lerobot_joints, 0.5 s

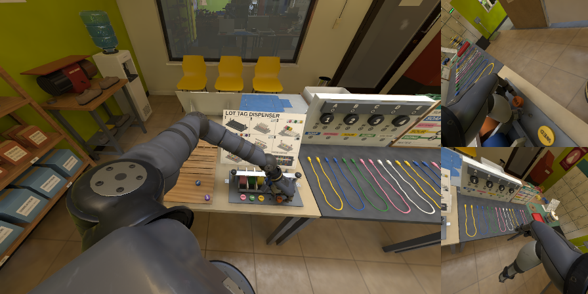R joints 110 54 -73 103 -99 96 -133, 532 -255 505, 0 0 -100, 100 0 0, 96, tips 15 -12 123, 21 106 124, 4 106 125, -13 107 122, -28 104 102. L joints 71 37 -106 88 88 -27 -22, 516 88 27, 0 0 -100, -37 93 0, 18, tips 15 -23 124, 15 -70 125, 7 -43 69, -10 -42 59, -22 -40 55. Torso joints 764. Base. Head 46 45. Camera 107 58 677, 49 50 -71, 72 -70 0
{"right_j1.pos": 110.4, "right_j2.pos": 54.2, "right_j3.pos": -72.8, "right_j4.pos": 102.7, "right_j5.pos": -98.6, "right_j6.pos": 95.6, "right_j7.pos": -133.3, "right_grip.pos": 100, "right_thumb_x.pos": 15.0, "right_thumb_y.pos": -12.0, "right_thumb_z.pos": 123.1, "right_index_x.pos": 21.1, "right_index_y.pos": 105.7, "right_index_z.pos": 124.2, "right_middle_x.pos": 3.9, "right_middle_y.pos": 106.3, "right_middle_z.pos": 125.3, "right_ring_x.pos": -12.5, "right_ring_y.pos": 106.7, "right_ring_z.pos": 121.6, "right_little_x.pos": -28.1, "right_little_y.pos": 104.4, "right_little_z.pos": 102.2, "left_j1.pos": 70.9, "left_j2.pos": 37.3, "left_j3.pos": -106.1, "left_j4.pos": 88.4, "left_j5.pos": 88.2, "left_j6.pos": -26.9, "left_j7.pos": -22.0, "left_grip.pos": 19, "left_thumb_x.pos": 15.1, "left_thumb_y.pos": -23.3, "left_thumb_z.pos": 124.4, "left_index_x.pos": 15.5, "left_index_y.pos": -69.9, "left_index_z.pos": 125.5, "left_middle_x.pos": 6.8, "left_middle_y.pos": -42.8, "left_middle_z.pos": 69.4, "left_ring_x.pos": -10.0, "left_ring_y.pos": -41.8, "left_ring_z.pos": 59.5, "left_little_x.pos": -21.5, "left_little_y.pos": -39.8, "left_little_z.pos": 54.9, "t1.pos": 763.8, "forward.pos": 0.0, "left.pos": 0.0, "turn_left.pos": 0.0, "pan.pos": 45.9, "tilt.pos": 45.5}

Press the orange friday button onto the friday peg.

{"right_j1.pos": 110.4, "right_j2.pos": 54.2, "right_j3.pos": -72.8, "right_j4.pos": 102.8, "right_j5.pos": -98.6, "right_j6.pos": 95.6, "right_j7.pos": -133.3, "right_grip.pos": 100, "right_thumb_x.pos": 14.9, "right_thumb_y.pos": -12.0, "right_thumb_z.pos": 123.1, "right_index_x.pos": 21.1, "right_index_y.pos": 105.6, "right_index_z.pos": 124.2, "right_middle_x.pos": 3.9, "right_middle_y.pos": 106.3, "right_middle_z.pos": 125.3, "right_ring_x.pos": -12.6, "right_ring_y.pos": 106.7, "right_ring_z.pos": 121.6, "right_little_x.pos": -28.2, "right_little_y.pos": 104.3, "right_little_z.pos": 102.2, "left_j1.pos": 71.7, "left_j2.pos": 37.8, "left_j3.pos": -105.9, "left_j4.pos": 89.4, "left_j5.pos": 87.9, "left_j6.pos": -27.6, "left_j7.pos": -21.2, "left_grip.pos": 20, "left_thumb_x.pos": 15.3, "left_thumb_y.pos": -22.9, "left_thumb_z.pos": 124.4, "left_index_x.pos": 15.5, "left_index_y.pos": -69.8, "left_index_z.pos": 125.4, "left_middle_x.pos": 6.1, "left_middle_y.pos": -43.3, "left_middle_z.pos": 74.2, "left_ring_x.pos": -9.9, "left_ring_y.pos": -41.0, "left_ring_z.pos": 63.9, "left_little_x.pos": -21.7, "left_little_y.pos": -39.7, "left_little_z.pos": 58.4, "t1.pos": 763.9, "forward.pos": 0.0, "left.pos": 0.0, "turn_left.pos": 0.0, "pan.pos": 45.8, "tilt.pos": 45.5}
